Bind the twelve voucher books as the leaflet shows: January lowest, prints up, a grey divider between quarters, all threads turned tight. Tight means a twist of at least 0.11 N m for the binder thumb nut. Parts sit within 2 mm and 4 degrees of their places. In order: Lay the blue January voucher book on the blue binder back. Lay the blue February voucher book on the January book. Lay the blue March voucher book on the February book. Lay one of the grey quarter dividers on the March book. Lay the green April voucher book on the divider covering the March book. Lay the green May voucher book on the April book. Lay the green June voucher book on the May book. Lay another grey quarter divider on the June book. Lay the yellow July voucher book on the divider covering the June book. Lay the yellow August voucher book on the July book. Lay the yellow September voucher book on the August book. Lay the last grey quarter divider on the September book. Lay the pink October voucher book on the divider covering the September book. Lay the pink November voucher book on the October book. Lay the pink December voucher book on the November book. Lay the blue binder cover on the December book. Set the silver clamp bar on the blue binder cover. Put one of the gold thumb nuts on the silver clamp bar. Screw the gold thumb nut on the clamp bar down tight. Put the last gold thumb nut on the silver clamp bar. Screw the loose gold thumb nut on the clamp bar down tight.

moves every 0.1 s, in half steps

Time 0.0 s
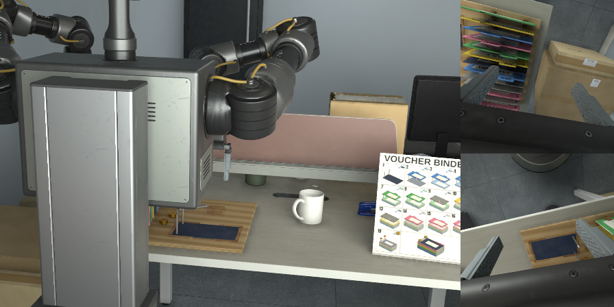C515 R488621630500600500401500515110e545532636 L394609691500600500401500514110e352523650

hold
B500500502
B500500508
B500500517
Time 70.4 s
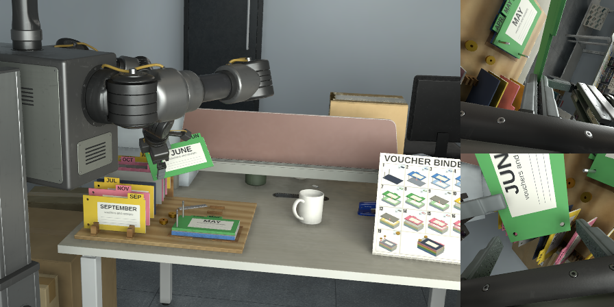C515 R449628691488570570536569437110e517557634 L458623705536570438513431429003e386556699

L498500499498500499500
hold
hold
hold
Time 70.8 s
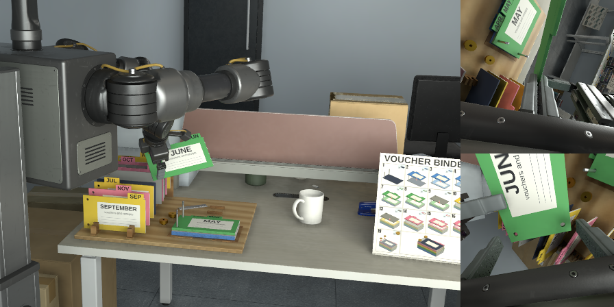C515 R449628691487570570536569437110e517557634 L457623705536570438513430430003e386556699

hold
R501512509
R500522520
R500524522
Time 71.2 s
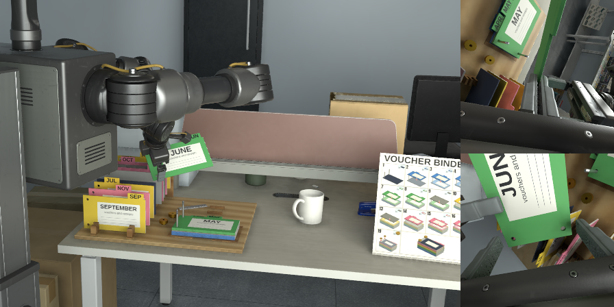C515 R449631693488570570536569437110e518560634 L457623705536570438513430429003e386556699

R498516516
R497508507
R497502503
hold
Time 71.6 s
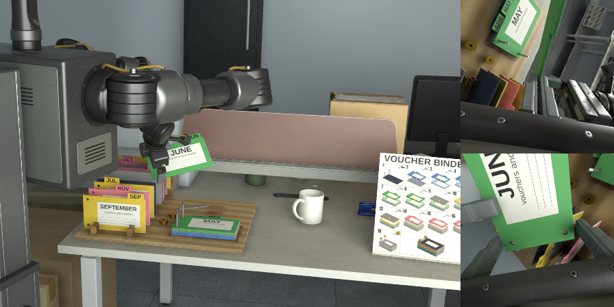C515 R448632695487570570536569437110e517563634 L457623705536570438513430429003e386556699

hold
R502500501502500501485
hold
R500500500500500500500
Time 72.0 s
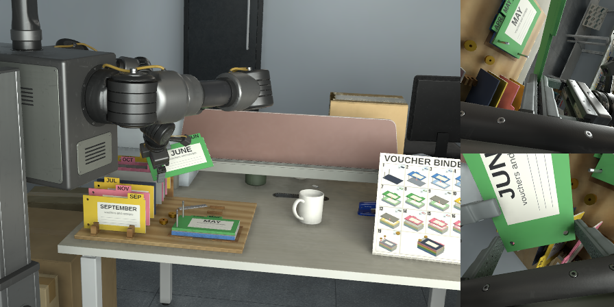C515 R449632695487569571536570438104e518563634 L457623705536570438513430429003e386556699

hold
L499498502500500500511
hold
L500498500
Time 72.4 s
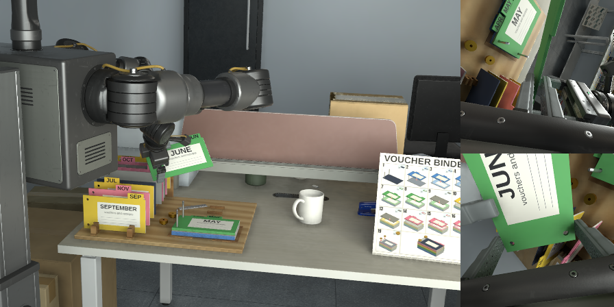C515 R448633695487570570536570438104e517563634 L457623705536569438513430430014e386556699

hold
L497498501
L493488512
R500500500 L484474524502500501500
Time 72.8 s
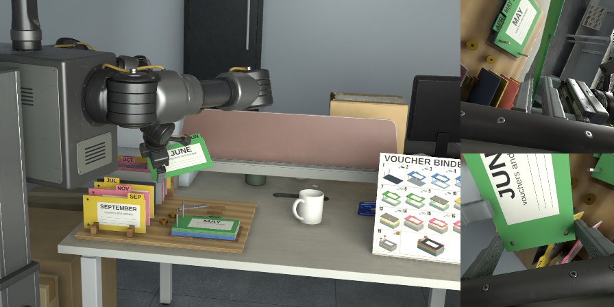C515 R448633695487570570536570438104e517563634 L457622706536570438513430429014e386556699

R505504498494504500500 L469462537507502499500
R513510495487510501500 L457462547513504499500
R520514493478516502500 L448482541522508498500
R527520492471520503500 L447508528530512500500
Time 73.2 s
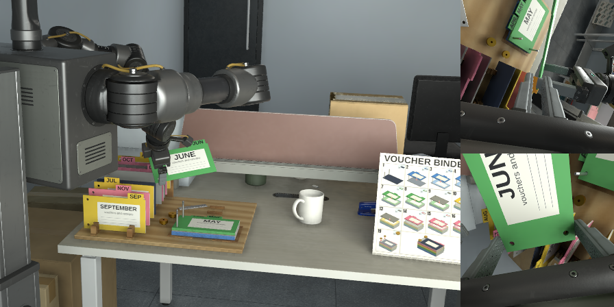C515 R451635694491577563529562428104e516561636 L448617715534576445510439421014e380548702

R532522490466522503500 L449522518536514498500
R533524488466522503500 L450524516536514498500
R533524488466522503500 L449522518536512498500
R531524487464522502500 L449522518536512498500
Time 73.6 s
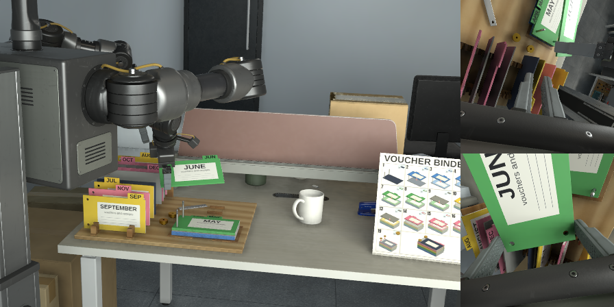C515 R457639692497588546517546413104e513557638 L439621718531586460502458409014e366543707

R531522487464522502500e481486514 L449522518536512498500
R531520487467522501500 L449520518536512498500
R531520487467522501500 L451520519536512498500
R530520486466522503500 L454524518535512499500
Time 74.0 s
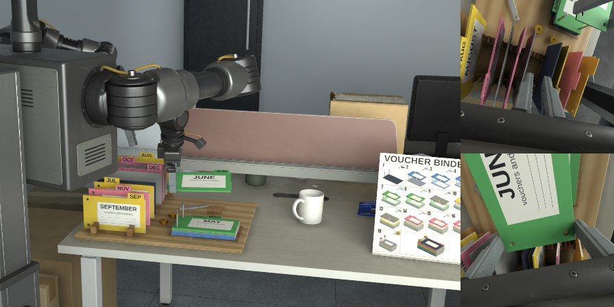C515 R464644689501598520500520402104e510556640 L428626722531594483492485401014e352540710

R530524486466522503500 L459542515530512500500
R529528488469522502500e475500518 L467560512524510499500
R521542491478516502500e476506516 L480564507513506499500
R512556496487508501500e479522513 L490552504
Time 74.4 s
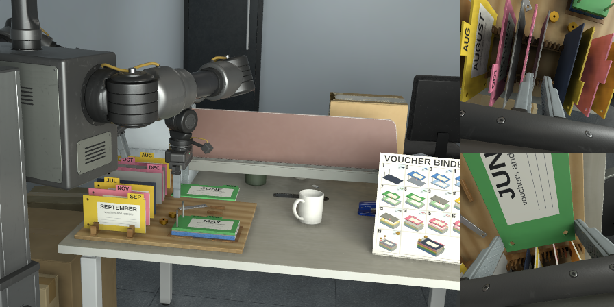C515 R469652687500600501486501401104e505557643 L422637724530595495486500401014e346543711

R506562496494504500500 L496532500502500501500
R503548499
R501528498
R500508500
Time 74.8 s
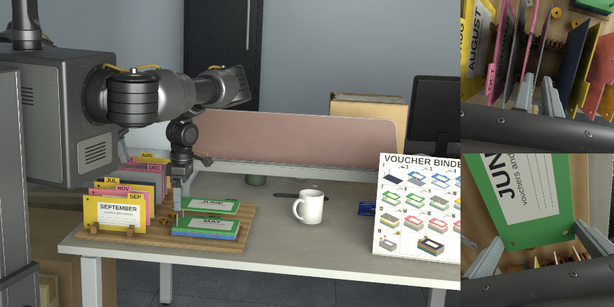C515 R470660687500600500485500401104e503564645 L422640724530595496486500401014e346546712

hold
hold
hold
R501504498 L501514498
R501510498 L501528498
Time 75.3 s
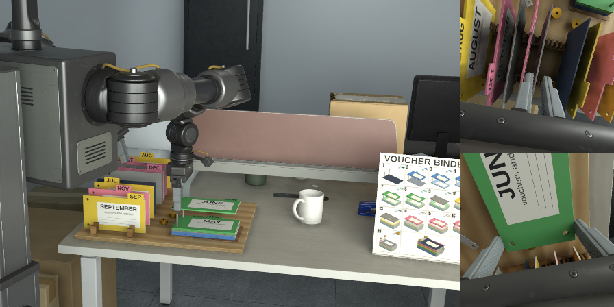C515 R470660687500600500485500401104e503564645 L422640724530595496486500401014e347546712

R500514500 L500540500
R500514500 L499544502
R500514500 L500540500
R500514500 L501532498499500497486
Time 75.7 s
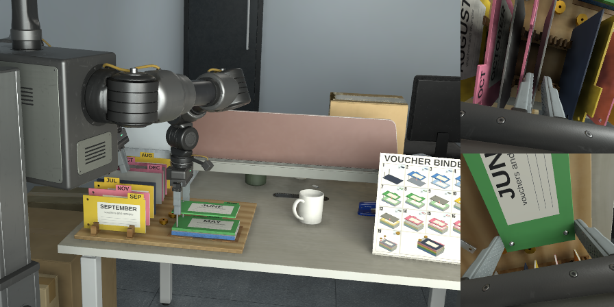C515 R470664687500600499485499401104e503566645 L422649724530595496486500401014e348552712

R500512500 L500516500
R500510500
hold
hold
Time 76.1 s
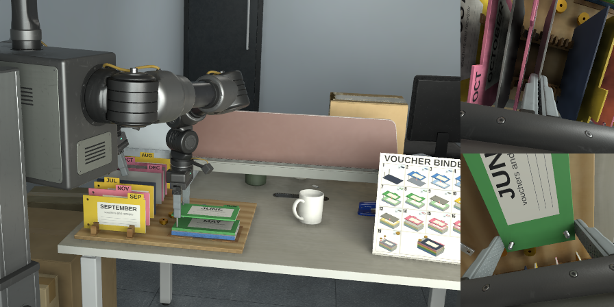C515 R470666687500600500485500401104e502567645 L422651724531595495486500401002e348554712

hold
R501500498
hold
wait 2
R500520500 L500484500
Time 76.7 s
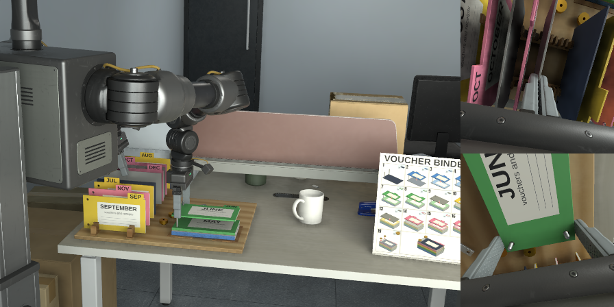C515 R470666687500600500485500401104e502567645 L422651724531595495486500401002e348554712

R500538500 L500464500
R500546500 L503448499
R500536500500500500510 L503442497
R500520500 L510440498
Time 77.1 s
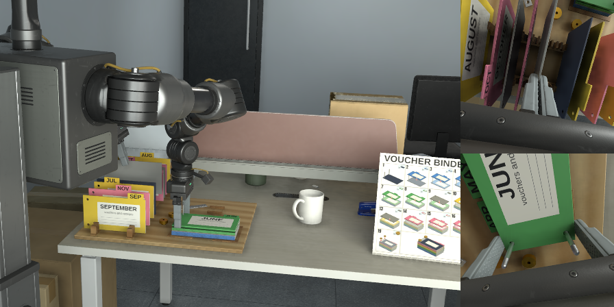C515 R470674687500600499485499401109e500573645 L422640724531595495486500401002e346548712

R498502499 L515440500
R500480500 L520444498
R500460500 L521444496
R500430500e513446501 L524444495
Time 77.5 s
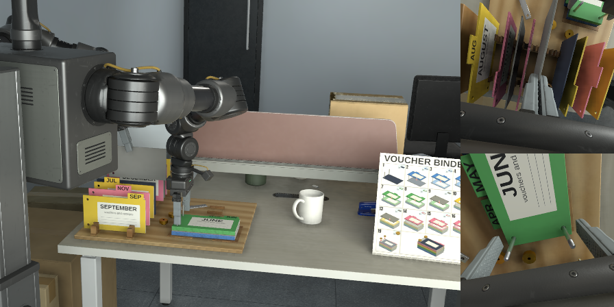C515 R470669687500600499485499401110e501571645 L426629724531595495486500401002e348541711

R498408499503498499500 L524444495
R500408496510492498500 L526442496
R499422491518486499500 L529442493496498498500
R498442488527482498500 L537456483486494496500
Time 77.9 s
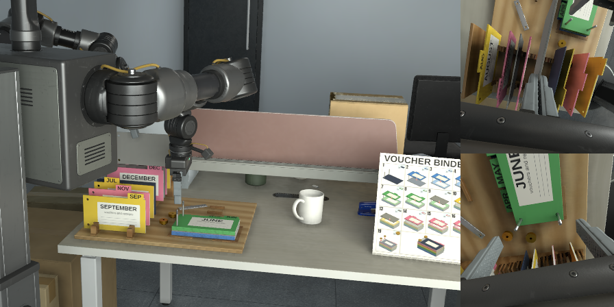C515 R470653686501600506490506401110e507559642 L431619723532595495487499401002e352534708

R498452488531480498500 L542472476477488493500
R494456489531480498500 L541494474472484490500
R493456491531480498500 L539508473468482489500
R489456491529478497500 L538516472465484490500
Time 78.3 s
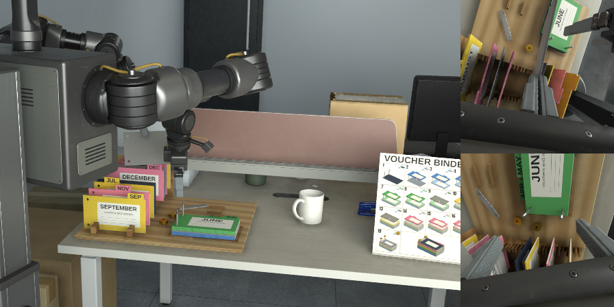C515 R469643684500595531506531405110e516553635 L440617717539590479497478402002e355539709

R487458495530478495500 L538516472466484488500
R478460500532480496500 L538516472466482488500
R470464505531480498500e511492489 L538516472466482488500
R457466515531478498500 L537514474466482488500
